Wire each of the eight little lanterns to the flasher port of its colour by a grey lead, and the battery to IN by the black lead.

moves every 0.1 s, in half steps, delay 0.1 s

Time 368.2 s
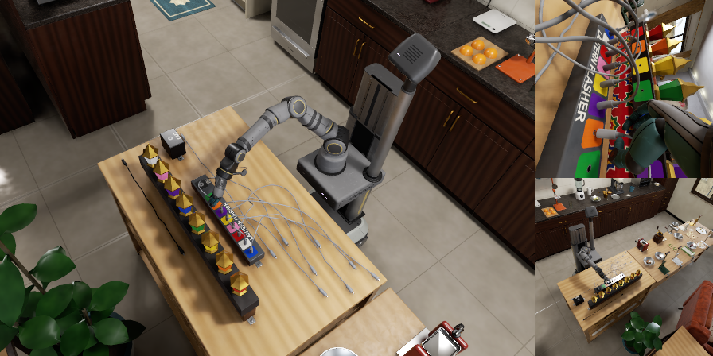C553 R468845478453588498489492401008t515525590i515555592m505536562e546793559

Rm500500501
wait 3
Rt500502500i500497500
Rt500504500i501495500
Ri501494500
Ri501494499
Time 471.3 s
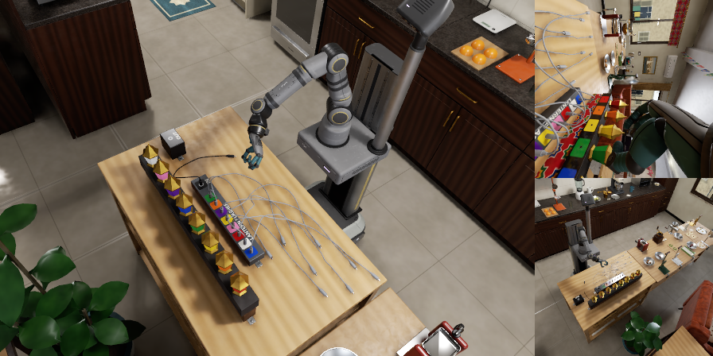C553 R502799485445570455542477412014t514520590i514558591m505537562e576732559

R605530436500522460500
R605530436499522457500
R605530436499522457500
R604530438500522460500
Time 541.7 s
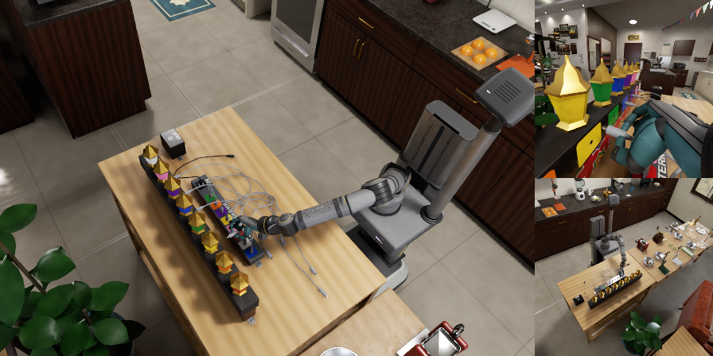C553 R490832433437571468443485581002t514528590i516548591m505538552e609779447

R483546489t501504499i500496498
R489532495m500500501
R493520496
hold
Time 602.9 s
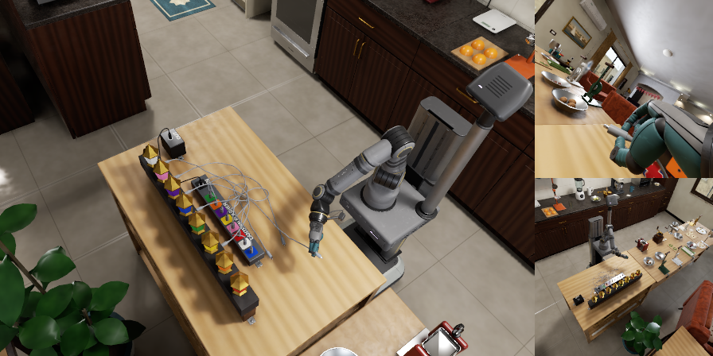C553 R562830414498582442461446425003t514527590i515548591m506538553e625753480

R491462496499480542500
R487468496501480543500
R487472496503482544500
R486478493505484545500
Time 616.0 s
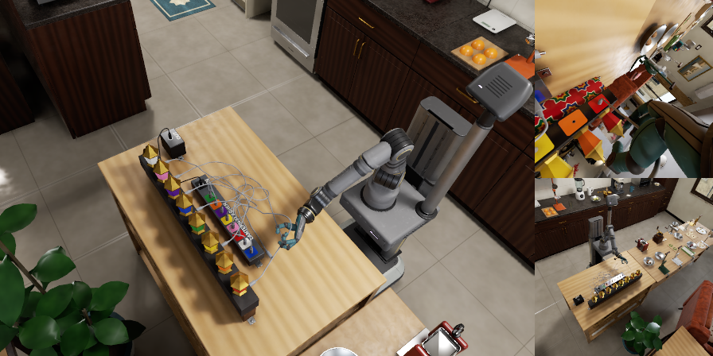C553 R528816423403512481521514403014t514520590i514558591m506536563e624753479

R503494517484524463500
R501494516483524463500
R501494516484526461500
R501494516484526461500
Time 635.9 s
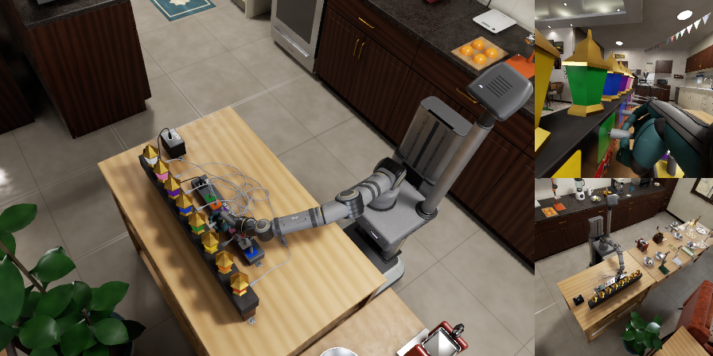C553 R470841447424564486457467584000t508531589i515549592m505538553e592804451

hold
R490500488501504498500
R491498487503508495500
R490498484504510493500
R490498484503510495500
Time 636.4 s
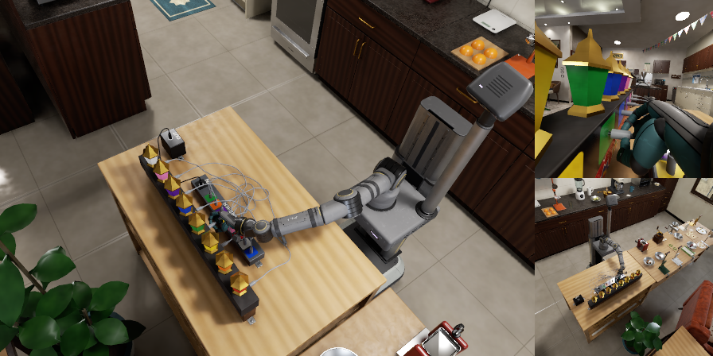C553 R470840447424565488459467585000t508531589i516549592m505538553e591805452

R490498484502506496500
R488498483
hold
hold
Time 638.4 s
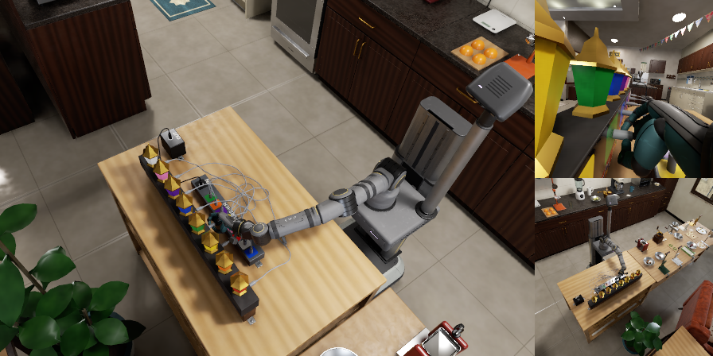C553 R469840445426567492462467587002t506530588i516550592m505538552e588807455

Rt501495500i499504499m500500501
Rt506494501i499505499m500498504
Rt507495502i499503500m500499507
Rt506498502
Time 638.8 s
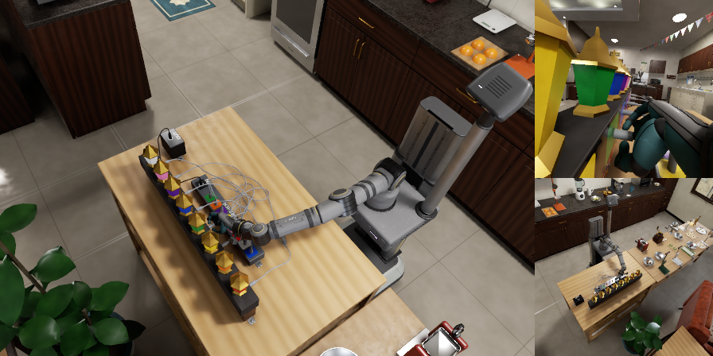C553 R469841445426567493462467586007t507526588i515554591m505537553e587807455

Rt504500501m500501510
R500502504500504500500m499501509
R504502506500508500500
R503504508500510500500m499502507
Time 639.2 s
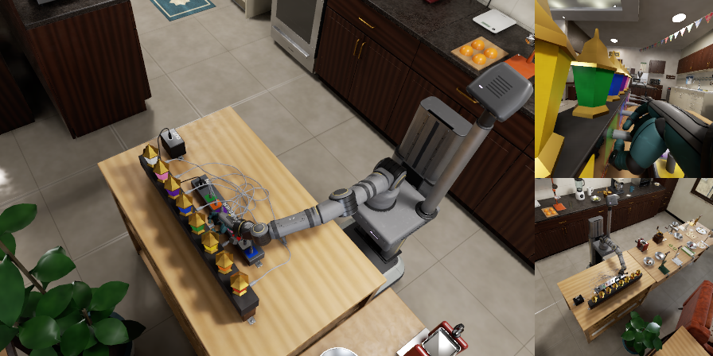C553 R469840445426567493463467587009t514524590i514555591m505536562e588807455

R505506509500512500500m500502505
Ri500499500
hold
hold
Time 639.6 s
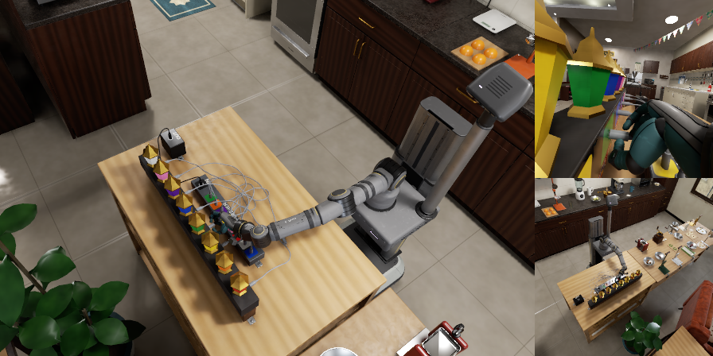C553 R470840446426567498468467589009t514524590i515555591m505537565e587809455

hold
Rt501504500i501495500m500500499
Rm500500498
Ri500495500m500500498
Rt500502500i500495500
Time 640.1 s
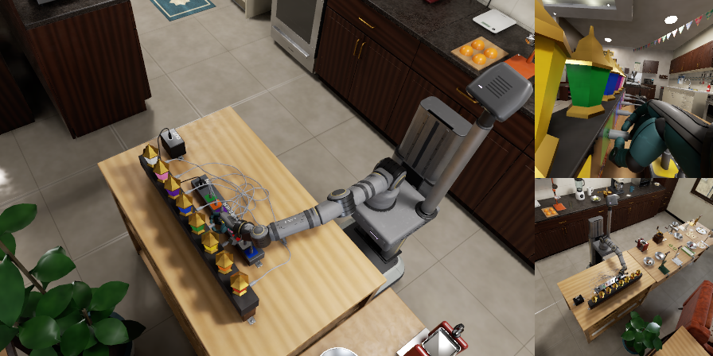C553 R470840447426567498468467589004t515527590i515551592m505537563e587809456

Rt500501499i500497498
Rt501510495i502489493m500500498
Rt502518490i504483488m500500497
Rt502520488i504482487
Rt503521487i505480486m500500497
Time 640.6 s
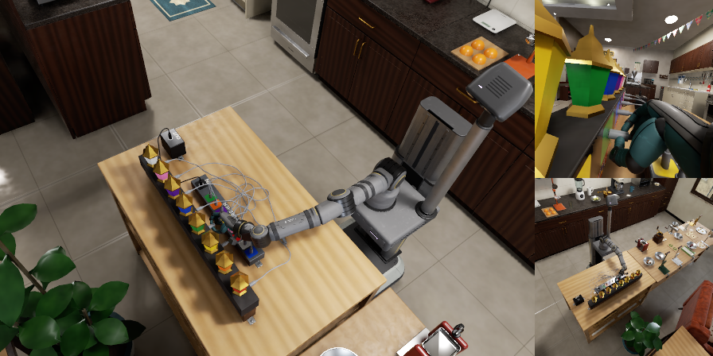C553 R470840446426567498468467589003t515527590i515549591m505537561e587809456

hold
Rm500500497
R495500502
R493500501
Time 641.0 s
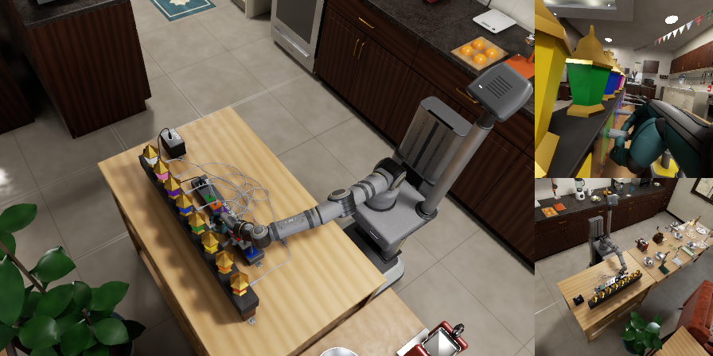C553 R470841446426567498468467589003t515528590i515549592m505537558e587809455

R491500500m500500498
R491502500
R489502499
Rm500500498
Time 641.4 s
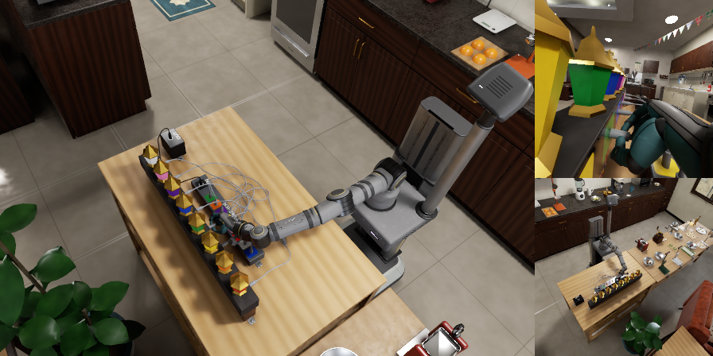C553 R470840446426567498468467589002t514528589i515549592m505537555e586811457

R490502502
hold
hold
hold
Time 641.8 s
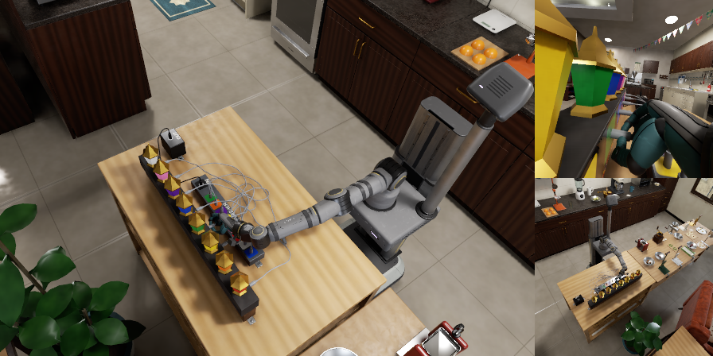C553 R469840446426567498468467589002t513528589i515549592m505537553e584813459

hold
R496500503t504516492i504483488m500501499
R501500503t503511495i503487492
Rt501504499i501495498m500501500
Rt500499500i500501500m500499501
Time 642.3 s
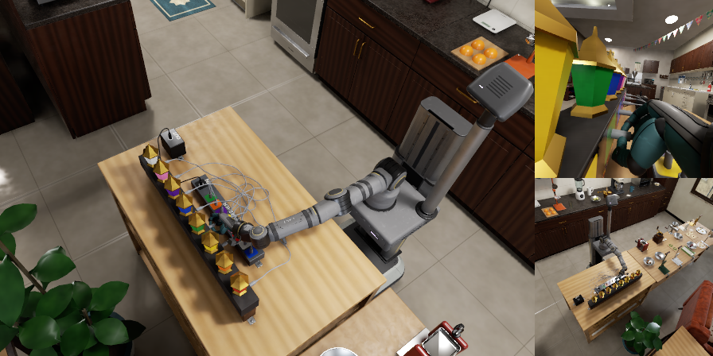C553 R469840446426567498468467589002t513528589i515549592m505538553e585812458

hold
Rt500498499i500502500
Rt500498500i500502500
R502498501t499497500i499503500
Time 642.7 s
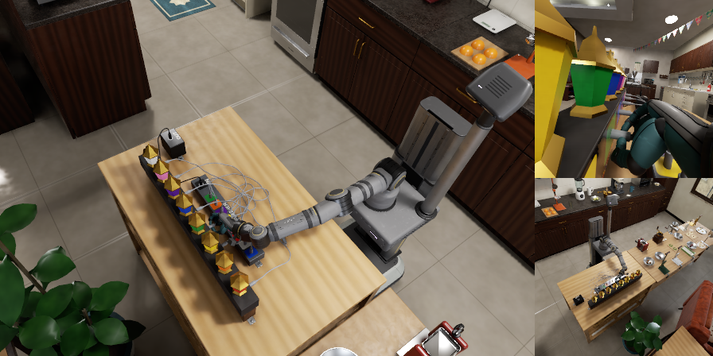C553 R469840446426567498468467589004t513527589i515550592m505537554e585811457

R513486500t500499500
R528472502t500498501i499504500m500500502
R549452513t501499501m500500505
R566436528t501497502i499504500m500499506e581390453
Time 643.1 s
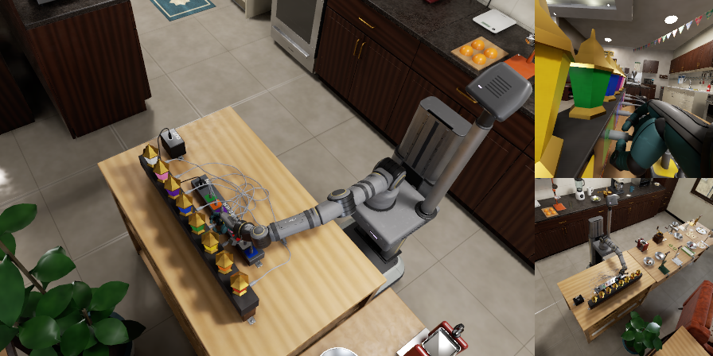C553 R471839446426567498468467589008t512524589i515553592m505537554e588807454

R580424546501498498500i500503500m500500505
R586426556499494497500t501497501m500500504
R585446553499482493500
R580470541496470489500
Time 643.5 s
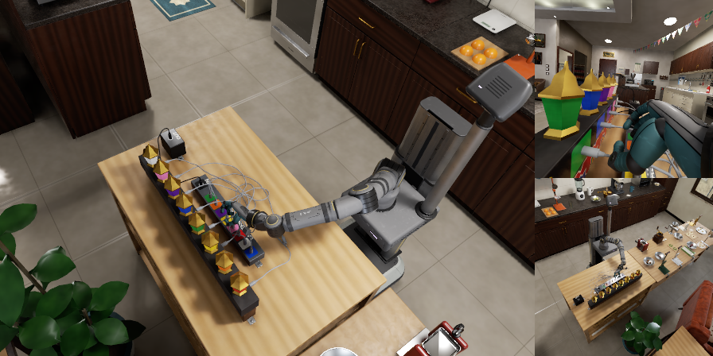C553 R483827451425567496466467588013t513522591i514557592m505536560e603788447

R568492524495460487500m500500501
R560506514495456487500
R552514508495454487500
R551514505495454487500
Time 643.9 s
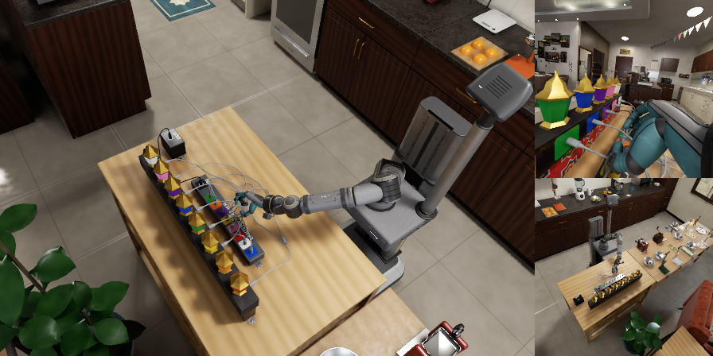C553 R495823456432571480447472580014t514520591i514558592m505536562e617774449

R549514504494454486500
R549512504495454487500
R549512504495454487500
R547512503495454487500e506458547
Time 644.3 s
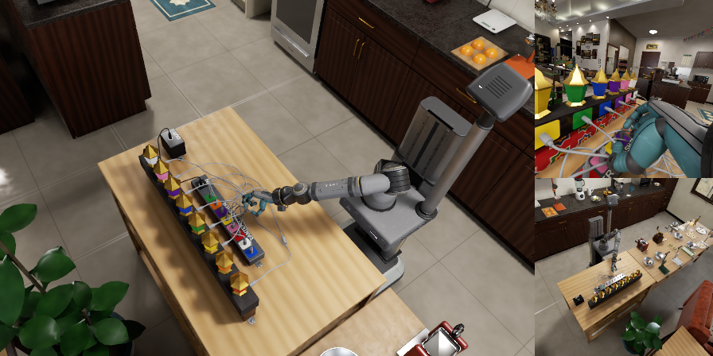C553 R505826456446574461426479563014t514520591i514558592m505536562e622768453

R548514501495454487500e500460555
R547514503494452486500e494464557
R548512501494452486500
R547512503494454486500
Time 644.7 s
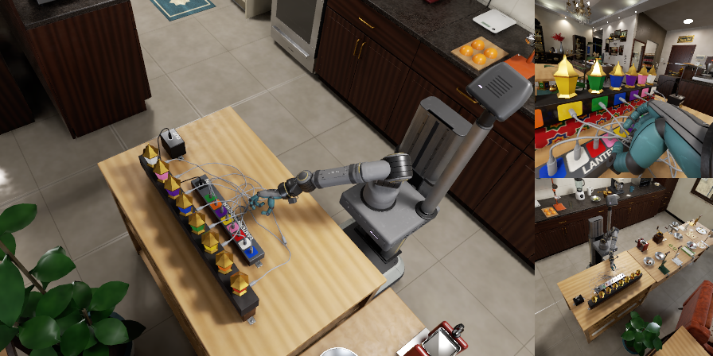C553 R512828456461577449412485545014t514520591i514558592m505536562e623761461

R547512501495454487500
R547512501495454487500
R547512501495452487500
R547514501495454487500
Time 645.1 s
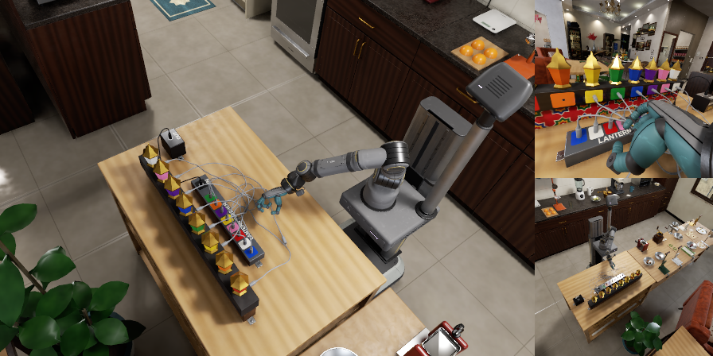C553 R521830455482577439402493519014t514520591i514558592m505536562e621758470

R545522500495454488500
R542536496495456488500
R536558491495460488500e443536475
R529580487496464489500
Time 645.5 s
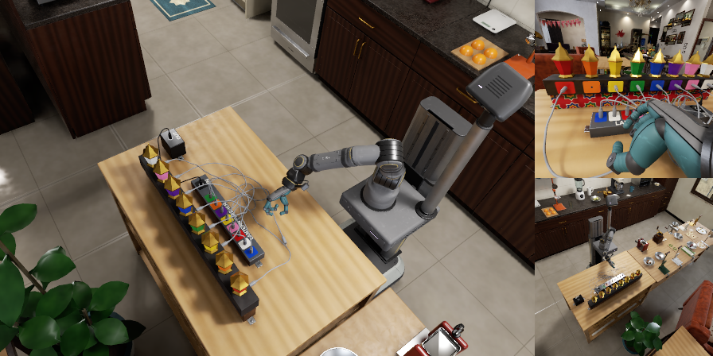C553 R530833455505576435400500493014t514520591i514558592m505536562e616758471

R520592483497472492500
R512594484498480495500
R507578486497486496500
R503560490499490497500
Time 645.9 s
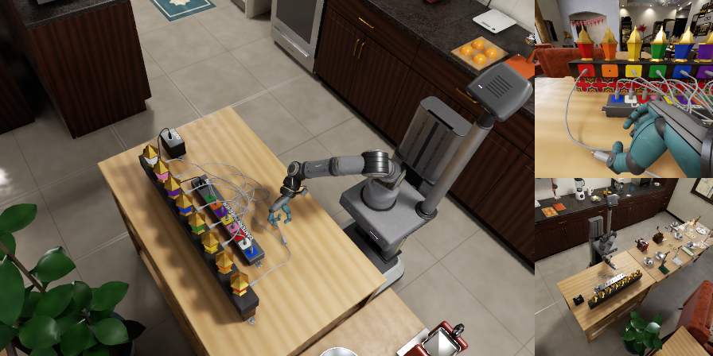C553 R536848452524573436404506471014t514520591i514558592m505536562e605767466

R500534496
hold
R500504500
R500500500
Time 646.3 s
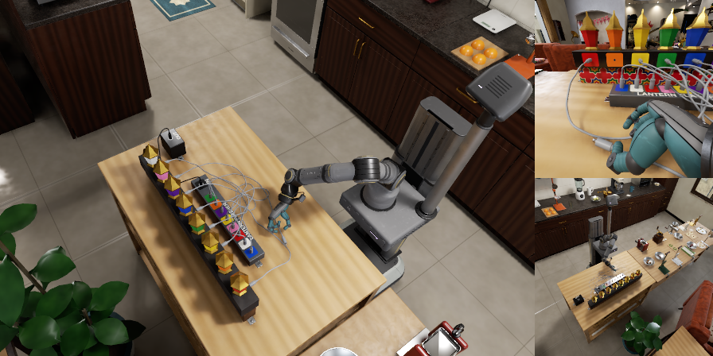C553 R536856451527573437406507467014t514520591i514558592m505536562e601772464

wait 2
R503504499498500504500t500501500
R506508496497502510500t501502500i500498500
R510516494494502517500t500503499i500497499
R512522493493502523500t500502500i500498500
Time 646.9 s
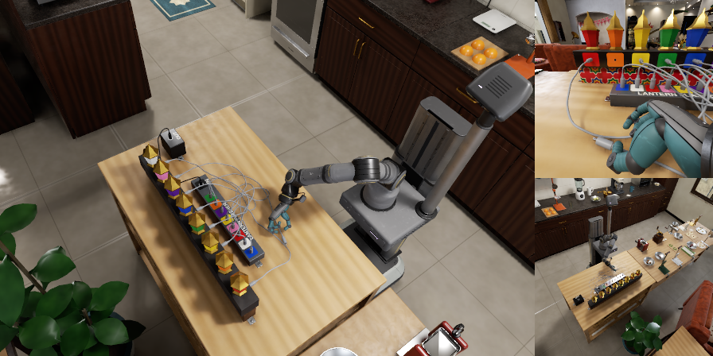C553 R537857451526573437406505467013t514521591i514557592m505536562e601772464

R513526491491502522500t500501499i500498499
R512528490493502519500t501504499i501496498m500500498
R508526488t500499500i500499500m500501500
R505522489499500506500t500500501i500501501m500500501e494516486
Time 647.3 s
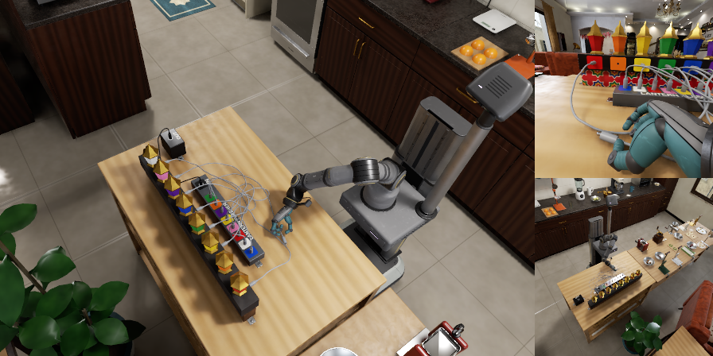C553 R538860450517573434405493468010t514523590i515555591m505536562e600773464

R504514487e500512487
R505508485
R504504487
hold
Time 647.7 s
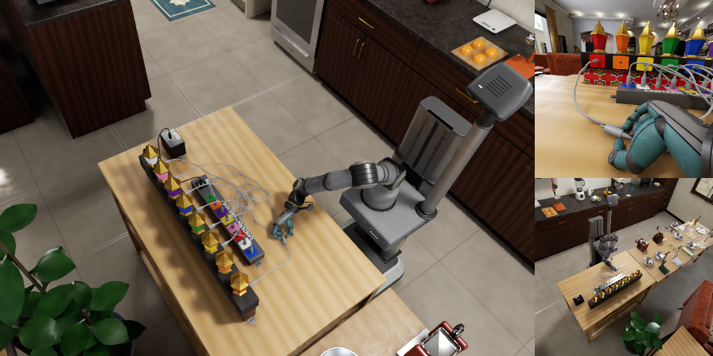C553 R539864447514573433406489468009t515524590i515555592m505536563e599775462

hold
hold
Rt500504500i501495500
hold
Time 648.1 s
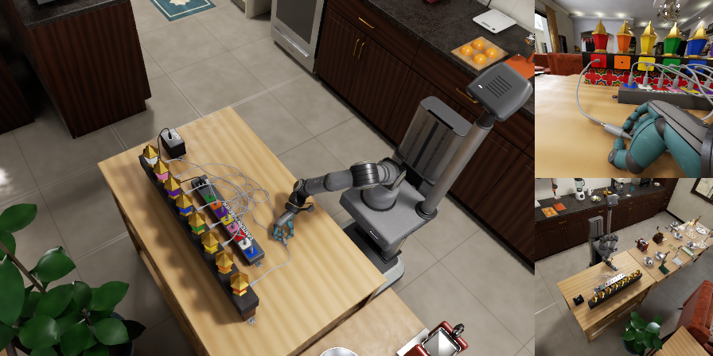C553 R540864446514573433406489468009t515524590i515555592m505536563e600775461

Ri500495500
Ri499500500
hold
Rt499502500
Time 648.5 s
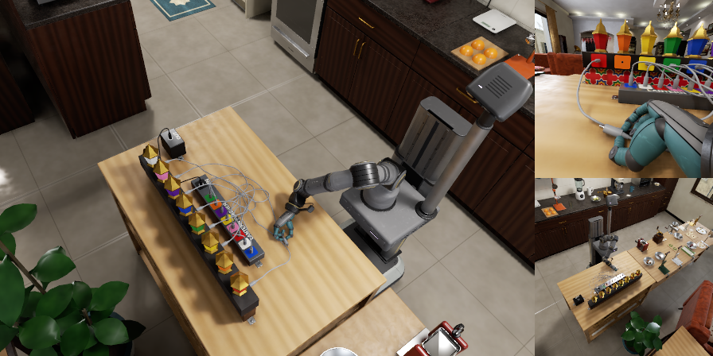C553 R540864446514573433406489468003t516528590i515551592m505536563e600775461

Rt499503500
Rt499499500i500499499
Rt500502499i501495498m500500499
Rt500505497i501492496m500500497
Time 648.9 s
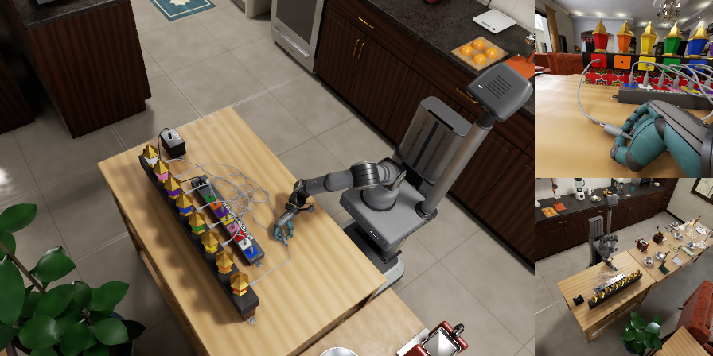C553 R540864446514573433406489468003t515529590i515552592m505536563e600775461

Rt500506497
Rt500503499i501496499m500500497
Ri501497499m500500497
hold
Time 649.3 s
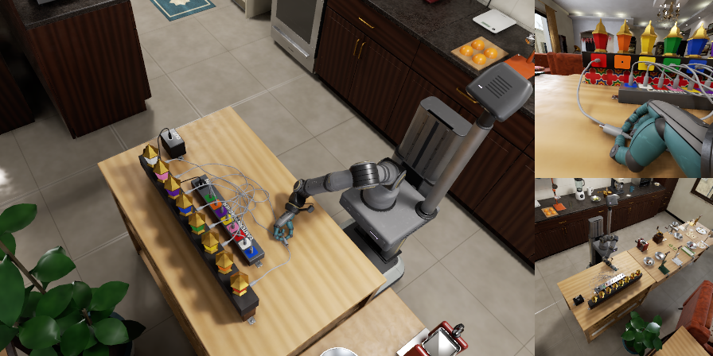C553 R540864446514573433406489468001t515529590i515549591m505536560e600775461

Rm500500497
Ri500496499
hold
Rm500501498
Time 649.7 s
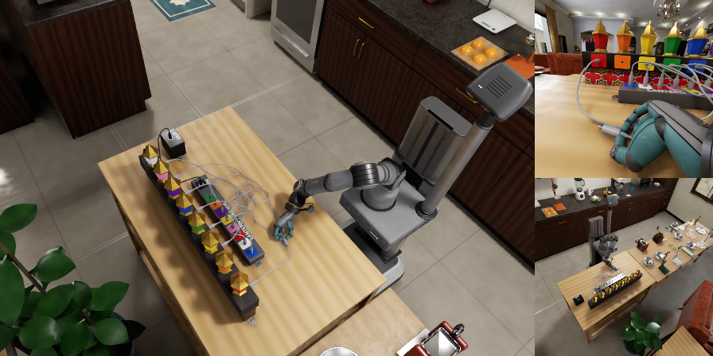C553 R540864446514573433406489468001t515529590i516549591m505536557e600775461

hold
R500500500
R505500503
R511498505i501497499m500500501
R517498506
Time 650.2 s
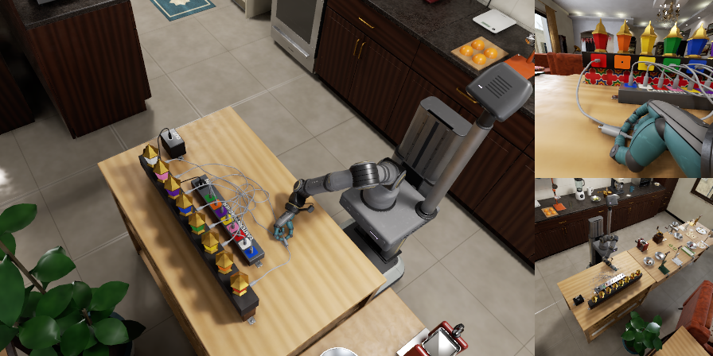C553 R540864446514573433406489468002t515529590i515549592m505537554e600775461

R519498507m500500502
R519500507
R517500506
Rt499500500i500500499m500499502
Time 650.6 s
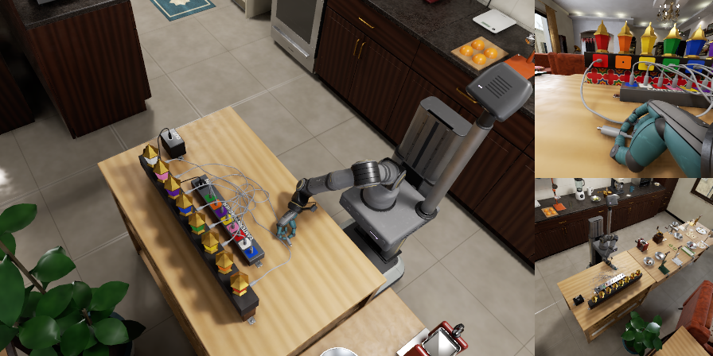C553 R543864447514573433406489468002t515529590i516549592m505537556e601773462

Rt499496500i499504499m500499504
Rt499493501i499507499m500500505
R500500500i499507500m500500505
Rt499494500m500500503
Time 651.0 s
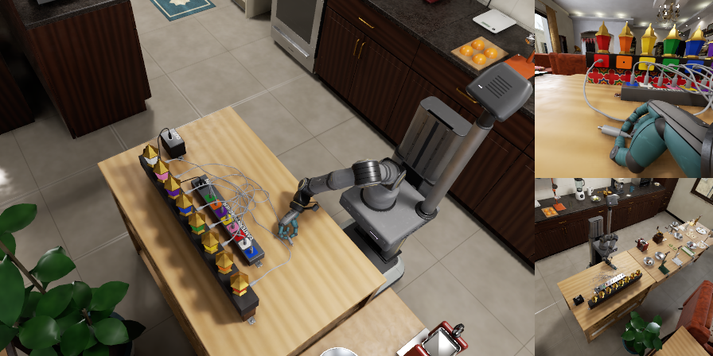C553 R544864448514573433406489468005t515527590i515552591m505536560e601773462

R500500500
R500494500t499496500
R500486500
R500480500
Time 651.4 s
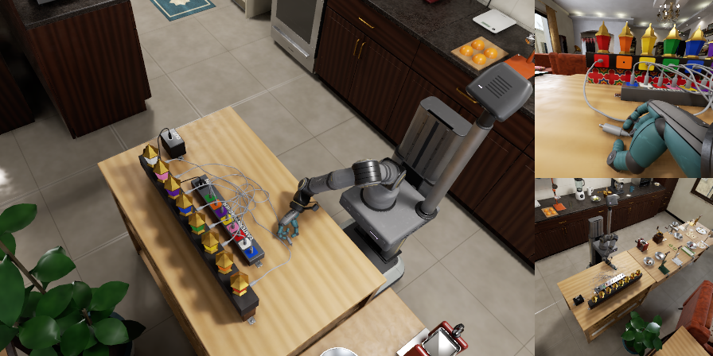C553 R544863448514573433406489468012t514522590i515556591m505536562e601773462

R500480500t500501500
R500486500t500502500
hold
hold
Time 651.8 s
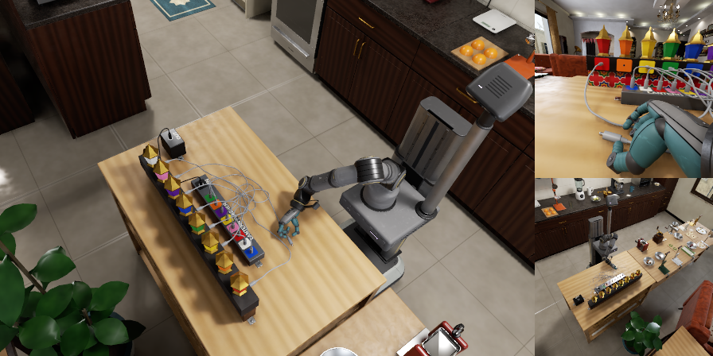C553 R544860448514573433406489468013t514521590i515557591m505536563e603770463

hold
R499500497498496499500
R497502492498494499500t500502499i500498499m500500499
R497508488498490499500t501501500i500499500m500501500
R498512486500488500500t500502499i500498499m500500499
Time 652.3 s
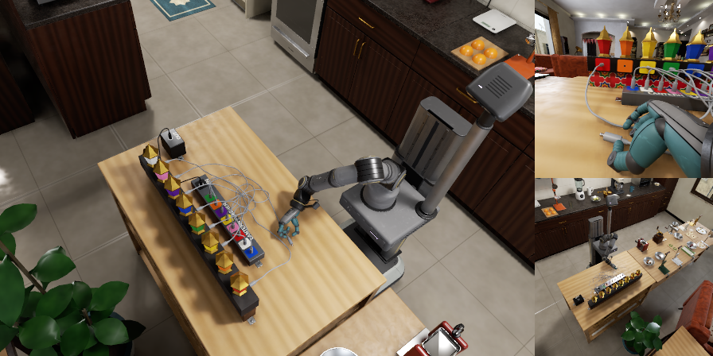C553 R544860447515572433406489467011t514522590i515556591m505536562e603771463

R499516488t501505499i501495499m500500498
R499516493t500500501i500500501m500500501
R499514497t500499501m500500501
hold
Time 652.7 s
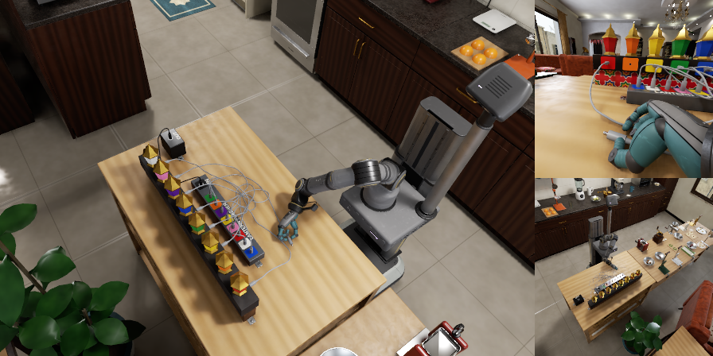C553 R544863445519572434408489462007t515526589i515553591m505536561e601773462

hold
hold
Rt500504500i501495500
hold
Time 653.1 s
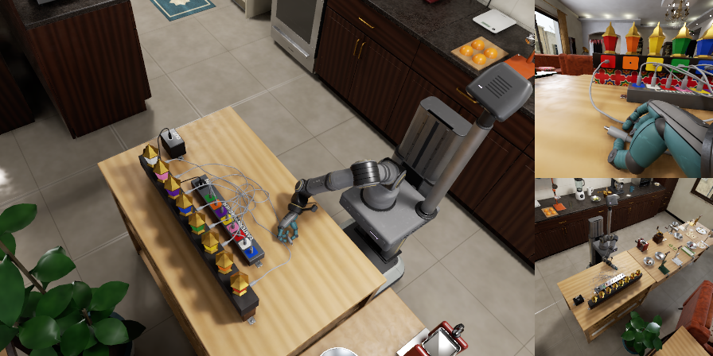C553 R544864445519572434408489462009t515524590i515555592m505536562e600774462

Ri501495499
Rt499498500i500495500
Ri500495500
Rt500500499i500499499
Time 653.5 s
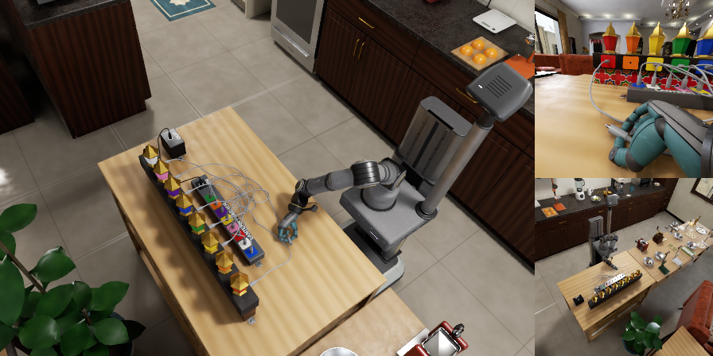C553 R544864445519572434408489462004t515526590i516550592m505537562e600774462

Rt500505498i500497497m500500498
Rt500508497i501495496m500500497
Rt500508497
Rt501506498i501495498m500500497
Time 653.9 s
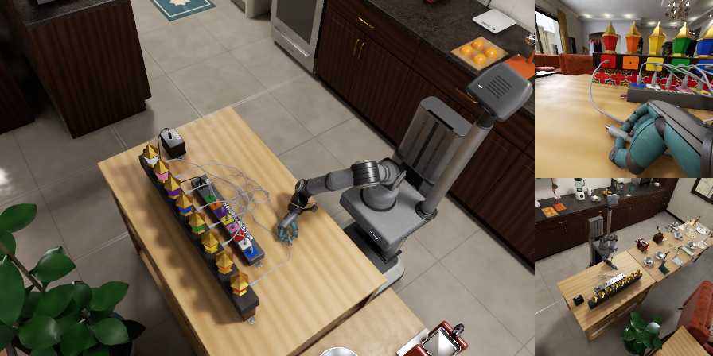C553 R544864445519572434408489462003t515527590i515548591m506537561e600774462

Rm500500497
Rt501504499i501496499
Rt500503499i500497499m500500497
hold
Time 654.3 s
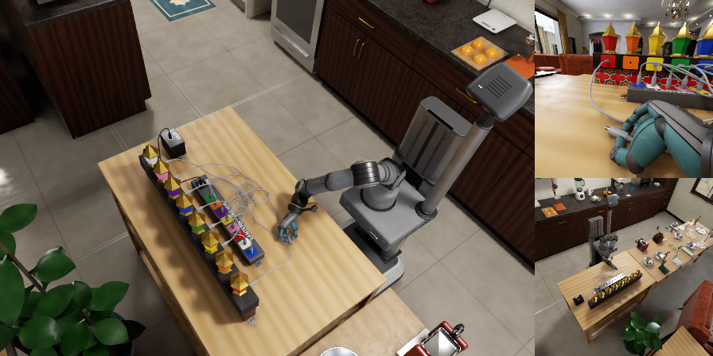C553 R544864445519572434408489462003t515527590i516548591m506537557e600774462

R499492502m500500498
R499482502i501496498m500501498
R498460499500502500500e524474505
R495438497500506500500e541458511
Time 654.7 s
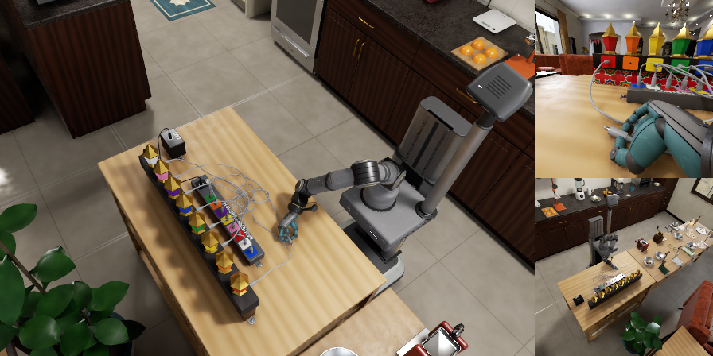C553 R544863445519572434408489462003t515527590i515548592m506537555e601773462

R492412494500510500500e560440523
R488392492501514503500e577428542
R487376489501518503500e593422561
R484370488500522504500
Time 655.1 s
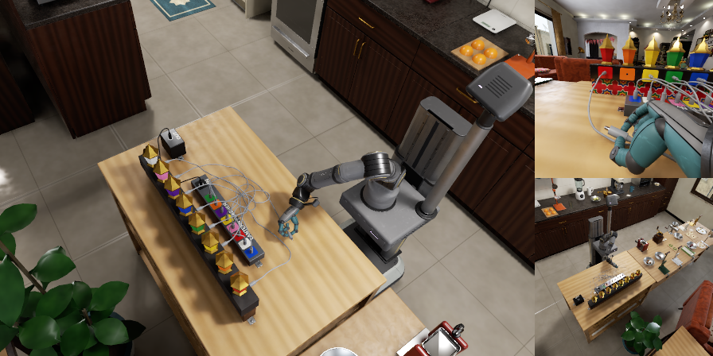C553 R543850444515573433406489467003t515527590i516548592m506538554e609764466

R478374485500528504500
R470388479502534505500t501504499
R464410473501540507500t501505498i501494497m500500499
R459436469501544507500t501504499i501495498
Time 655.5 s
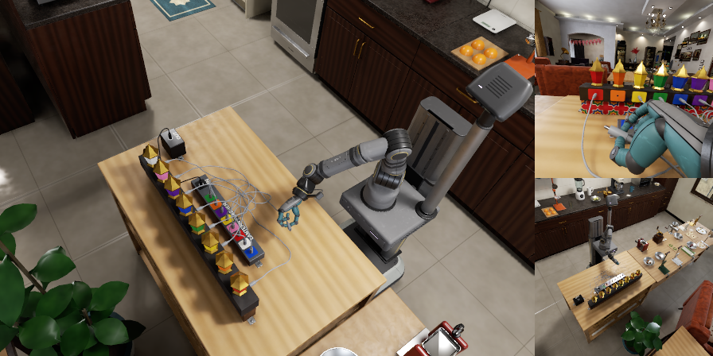C553 R539829442503573432403486481003t515527590i516548592m506538554e625753480

R458464468501546507500t500503499i500496498
R459484466501546507500
R459496466504548506500t501505498i501495497
R459500466504548506500t501506498i501494497
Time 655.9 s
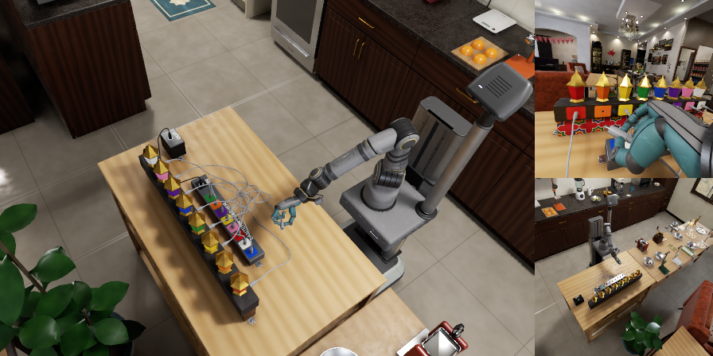C553 R532820436482573434402482506003t515527590i515548592m506538553e629751486

R457498465503546508500t501507497i501494496
R455496465502546510500t501508497i501493496
R453494464502546510500t501508496i502492495
R454496462502548510500
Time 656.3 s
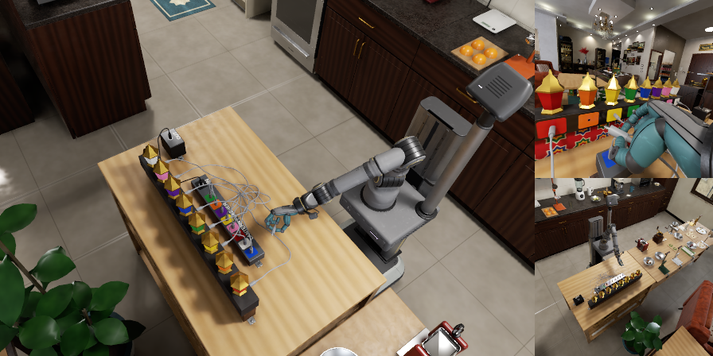C553 R526821432466574442406479528003t515527590i515548591m506538553e633756468

R456496463502546510500t501509496i502491495
R456498463502546510500
R456498463500546509500
R456498463500546509500t501506498i499493497e480604428
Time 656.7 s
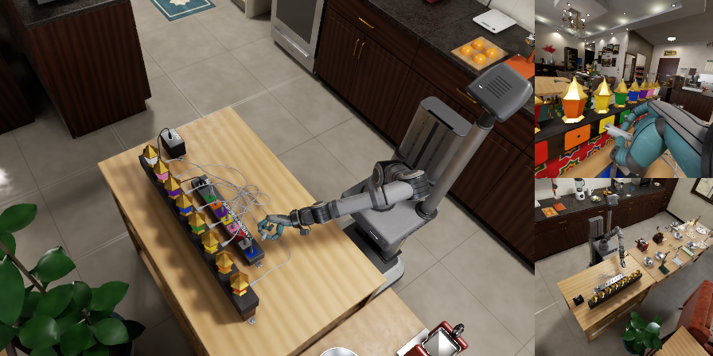C553 R518820426448572454419474552002t515528590i517548591m506538553e637771446

R454510462501544507500t501504499i499495498
R451530463503540508500i500495497
R452552466502530505500t501506498i501494496
R460568472501518503500t501507497i501493496
